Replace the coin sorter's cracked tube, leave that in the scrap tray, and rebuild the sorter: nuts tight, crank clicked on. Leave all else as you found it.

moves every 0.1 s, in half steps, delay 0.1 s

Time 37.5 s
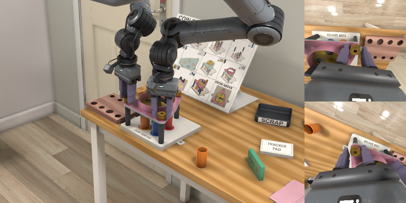C526 R513665562500600500405500532038e583582542 L484665592500600500448500585038e493560659

R500500500500522500500 L501500502500522500500e562448464
hold
hold
R500500500
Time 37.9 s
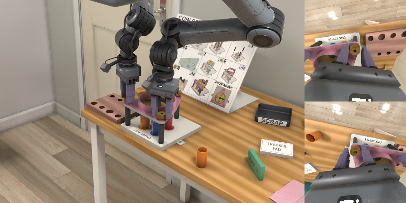C526 R513665562500600500409500541038e583582542 L484665592500600500456500590038e500553654

R502500499500500500462 L502500499500500500462
hold
hold
hold
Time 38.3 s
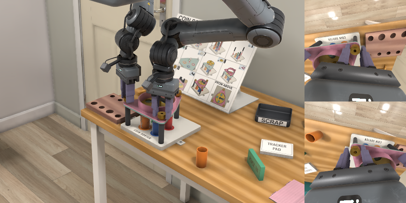C526 R513665562500600500409500541028e583582541 L484665592500600500456500590028e501553654

hold
hold
R500500500500486500500 L500500500500486500500
R500500500500444500500 L500500500500444500500
R500500500500406500500e506478527 L500500500500406500500e452538530
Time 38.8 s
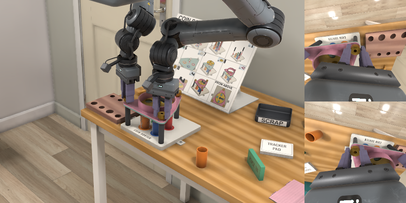C526 R513665562500600500405500532028e583581543 L484665592500600500447500585028e498555656

R500500500500392500500 L500498500500394500500e413568545
R500500500500392500500 L500500500500392500500e409570538
R500500500500392500500 L500500500500390500500
R500500500500392500500 L500500500500392500500
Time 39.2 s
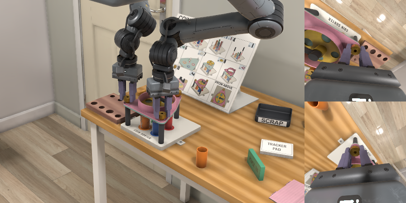C526 R513665562500600500417500444028e584576550 L484665592500600500400500510028e482568662

R500500500500390500500e501470539 L500500500500392500500
R500500500500390500500 L500500500500390500500
R500500500500392500500 L500500500500390500500e472520504
R500500500500392500500e496480528 L502500499500392500500
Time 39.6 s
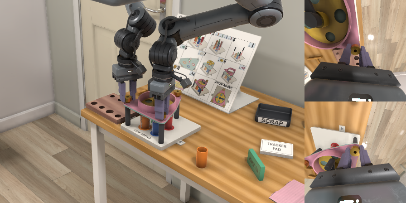C526 R513665562500600500476500403028e584569559 L484665592500600500420500440028e474574663

R502500501500390500500e498488515 L502500499500392500500
R502500501500390500500e500500500 L502500499500390500500e471520500
R501500502500390500500e498500501 L502500499500390500500e492504500
R501500502500392500500e500502500 L502500501500392500500e496502501
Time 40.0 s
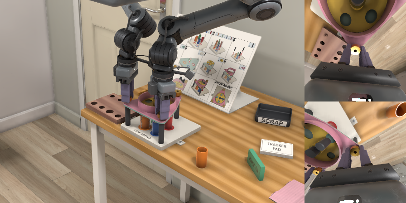C526 R513665562500600500556500417028e584568560 L484665592500600500490500400028e469577663

R501500502500392500500e500502500 L502500501500390500500e494506500
R501500502500390500500e499500502 L502500501500390500500e502498501
R501500502500390500500e499502498 L501500502500392500500e508494500
R501500502500392500500e498500501 L501500502502392499500e504498499
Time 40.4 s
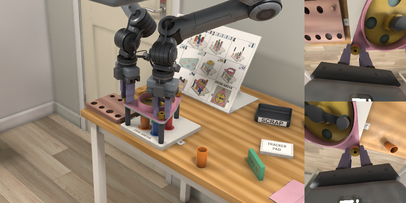C526 R513665562500600500599500486028e584568560 L484665592500600500567500426028e469577663

R501500502500392500500e499500498 L501500502502390499500e500500500
R501500502500390500500e498494507 L501500502502390499500e500500500
R501500502500390500500e499496504 L501498502502392499500e508496500
R501500502500390500500e500500500 L501498502502390499500e502502499
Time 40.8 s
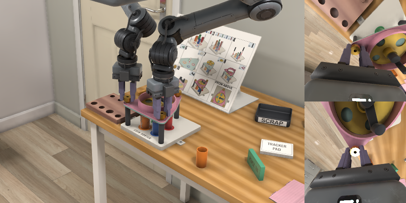C526 R513665562500600500576500565028e583567561 L484665592500600500600500501028e469577663

R501500502500392500500e499500502 L501498502500390500500e504500499
R501500502500392500500e499502498 L501498502500392500500e499502498
R501500502500390500500e499498502 L501498502500392500500e503498497
R500500500500390500500e500500500 L501498502500390500500e498502499
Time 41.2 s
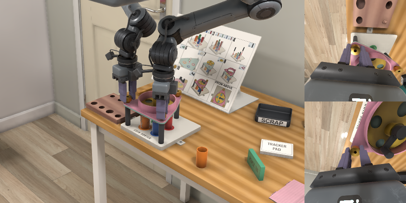C526 R513665562500600500493500600028e583567561 L484665592500600500558500581028e469577663

R500500500500392500500 L501498502500390500500e502500499
R500500500500400500500 L501498502500398500500e499500498
R500500500500424500500 L500498500501424502500
R500500500500446500500 L500500500500446500500
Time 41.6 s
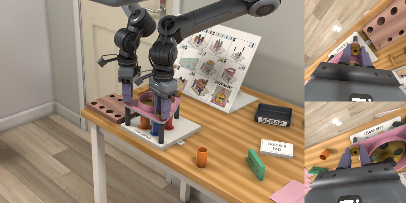C526 R513664562500600500432500574028e582564566 L484665592500600500495500600028e468578663

R500500500500454500500e489480526 L500500500500454500500
R496500501500456500500e473456558 L500500500501456502500
R498500501500464500510e451432584 L500500500500464500510
R500500500500482500500e462450558 L500500500500482500500
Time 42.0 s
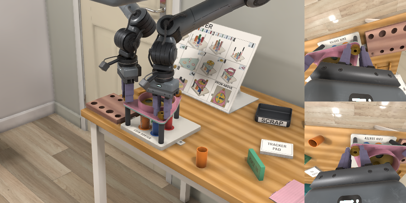C526 R513664562500600500410500543028e576554578 L484665592500600500458500591028e465580663

hold
hold
hold
hold
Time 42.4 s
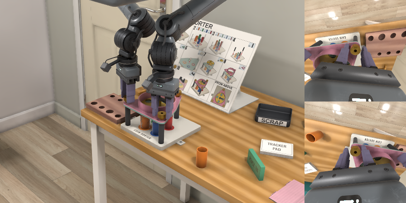C526 R513664562500600500409500542038e574552580 L484665592500600500457500590038e465580662

hold
R500500500500546500500 L500500500500546500500
R498500501500592500500e530534458 L500500500500592500500e533478505
R500500500500608500500e547568418 L500498500500608500500
R500500500500610500500e548586391 L500498500500610500500
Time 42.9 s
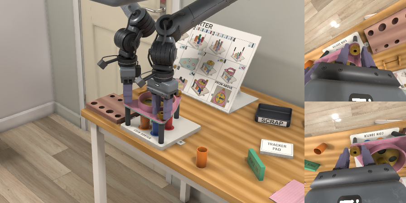C526 R513664562500600500445500584038e580561570 L484664592500600500511500599038e470576663

R501500498500608500500e529574404 L499500498501608502500
R502500499502608499500 L500500500501608502500
R502502501502608499500 L501500502500608500500
R499500502500608500500e499520475 L501500502500610500500e537468498
